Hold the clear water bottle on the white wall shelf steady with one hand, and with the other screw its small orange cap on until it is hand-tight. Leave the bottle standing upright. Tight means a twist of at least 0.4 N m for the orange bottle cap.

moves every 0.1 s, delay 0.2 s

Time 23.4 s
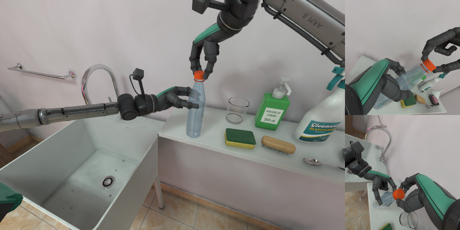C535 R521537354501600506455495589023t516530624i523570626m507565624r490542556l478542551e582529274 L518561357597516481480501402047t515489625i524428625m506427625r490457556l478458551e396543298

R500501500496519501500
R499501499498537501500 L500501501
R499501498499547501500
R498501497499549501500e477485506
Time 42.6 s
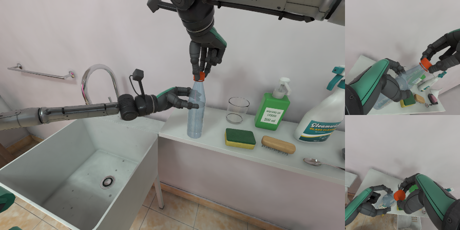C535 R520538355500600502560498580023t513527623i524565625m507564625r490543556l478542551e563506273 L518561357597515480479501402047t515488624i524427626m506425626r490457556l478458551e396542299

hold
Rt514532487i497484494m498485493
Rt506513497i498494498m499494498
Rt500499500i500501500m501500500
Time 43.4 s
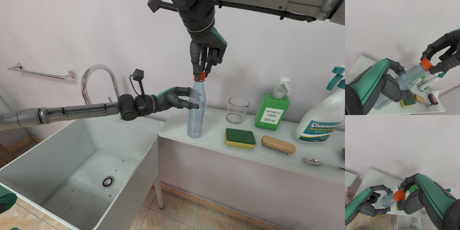C535 R520538355500600502560498580027t510525624i524567625m507566625r490543556l478542551e564506273 L518561357597515480479501402046t515488624i524427626m505426626r490457556l478458551e396543299

Rt503491500i500509500m500510499r500500503l500498504
Rt503494501i500507501m500508500r500499503l500499503
Rt502498500i500502500m499504500r500498506l501498505
R500499500t501499500i500501500m499502500r500499504l500500503 Lt498477496i499512497m500514495
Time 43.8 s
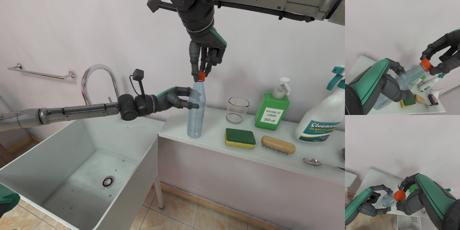C535 R520538355500600502560498580037t513520624i524573625m507572625r490543557l478541552e563506273 L518561357597515480480501402047t515488624i524427626m505426626r490457556l478458551e396543298

R499495500500501500500t500493500i500507500m500507500r500500504l500500503 Lt499491499i500505499m500506498
R499490500t500492500i500509500m500508500r500500502l500500502 Lt500501500i500499500m500499500
R501483499501500502500r500500502 Li500498500
R503477497502499504500r500500502 Lt500501500i499498500m500498500
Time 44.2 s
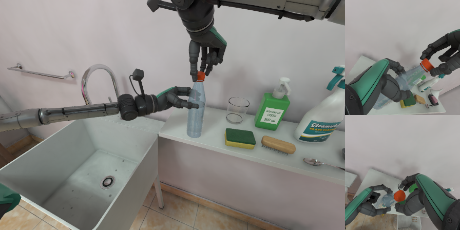C535 R520537355500600502561498580048t515515624i524578625m506578625r490541563l478540557e563505273 L518561357597515480480501402048t515489624i524427626m506426626r490457556l478458551e396543298

R507475492503499506500l501500501 Li499498500m500498500
R511478488504498508500r500499501 Lt499503500i499495500m500495500r500500501l500500501
R515483484505497509500 Lt499508500i500487499m500488499r500502504l500501503
R517488481505497509500 Lt500512500i500480499m500484499r500503505l501503504
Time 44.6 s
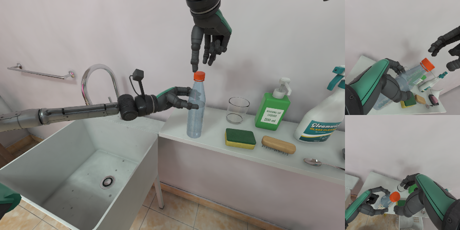C535 R521529353495600505560499580060t515510624i524585625m506584625r490541565l478540559e565502271 L518561357597516480480501402054t516492624i524423626m506422626r490457556l478458551e396543298

R518493480504497508500 Lt500514500i500482499m500484499r500502506l501502505
R518497479504497509500 L499499500i500489500m500488500l500501503
R518499479505498509500 L492498502t500503500m500494500l500500502
R519498479505498509500 L483497504t500499500r500500502l500500502
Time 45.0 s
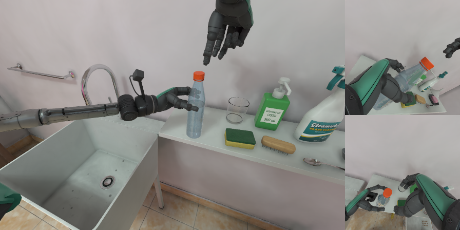C535 R526524347484598511557501582060t515509624i524585625m506584625r490540566l479540559e581502265 L518561357597516480480501402080t515502624i524406625m506408625r490460560l479461554e396543298

R519498478504497508500 L471494506i500501500r500500502
R518498478504497508500 L462494507r500500502l501500502
R517498479504497508500 L457493508r500500502
R517499479504497509500 L457494508l500500501
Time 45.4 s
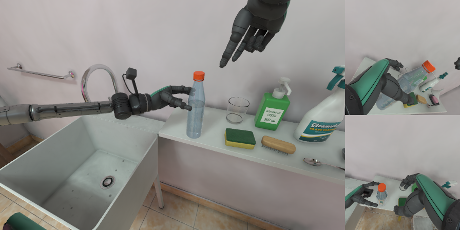C535 R534523338470594517554502584060t515509624i524585625m506584625r490540566l479540559e597507256 L511560358597516481480501402092t515507624i524399625m506400625r490460564l478461558e393537296

R516499482505497509500 L462494508l500500501e486504480
R515499485505497508500 L469495507e489508484
R511499489503498507500 L477497505e493507488
R508500492502498505500 L483497504e495505492
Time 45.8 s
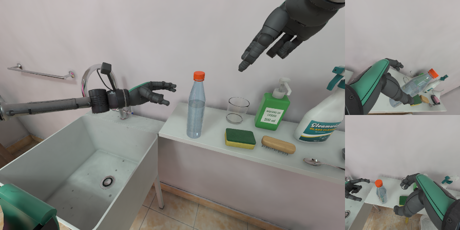C535 R541522329457588522550502587060t515509624i524585625m506584625r490540566l479540559e609513246 L494557362597515481480501402092t515507624i524400625m506400625r490460566l479461559e387534287

R504500495501499503500 L491499502e498503496
hold
hold
L500499500500500501500
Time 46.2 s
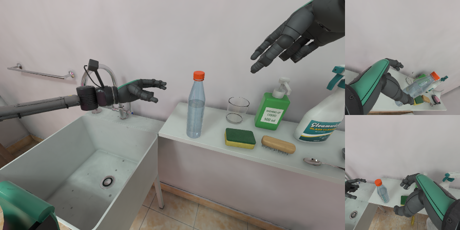C535 R544522326450583524547503588060t515509624i524585625m506584625r490540566l479540559e614517240 L486556363597515481480501402092t515507624i524400625m506400625r490460566l479461560e384537283

hold
hold
hold
hold
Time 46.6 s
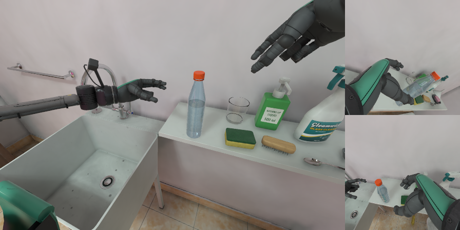C535 R544522325450583524547503588060t515509624i524585625m506584625r490540566l479540559e614517240 L486556363597516481480501402092t515507624i524400625m506400625r490460566l479461560e384537283

hold
hold
hold
hold
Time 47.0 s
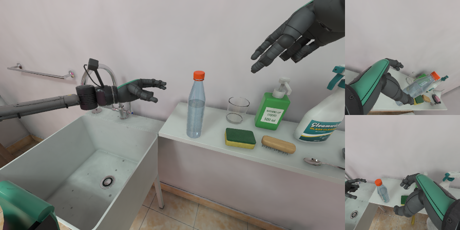C535 R544522326450583524547503588060t515509624i524585625m506584625r490540566l479540559e614517240 L486556363597516481480501402092t515507624i524400625m506400625r490460566l479461560e384537283

hold
hold
hold
hold
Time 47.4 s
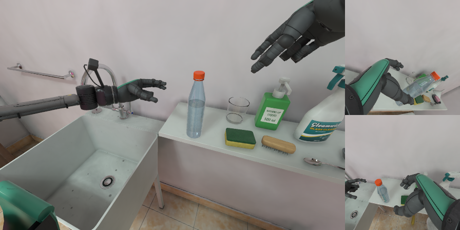C535 R544522326450583524547503588060t515509624i524585625m506584625r490540566l479540559e614517240 L486556363597516481480501402092t515507624i524400625m506400625r490460566l479461560e384537283

done
